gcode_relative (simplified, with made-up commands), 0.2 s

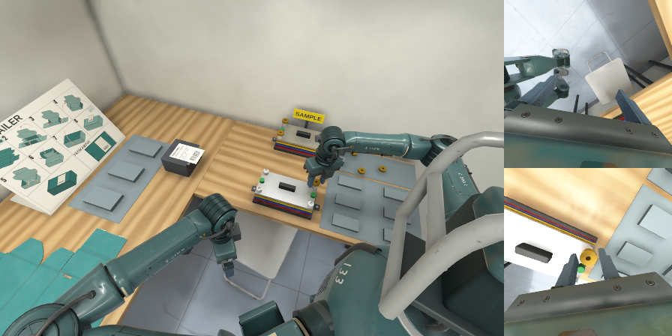R 451 -164 944, 0 0 -100, -8 -100 0, 38. L 320 221 998, 0 0 -100, 100 -10 0, 110. Base. Camera 67 263 1654, 58 -26 -77, -39 -92 2

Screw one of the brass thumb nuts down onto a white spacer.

T1 G91 G1 X0.0 Y0.0 Z0.0 A0.0 B0.0 C23.1 S38.0
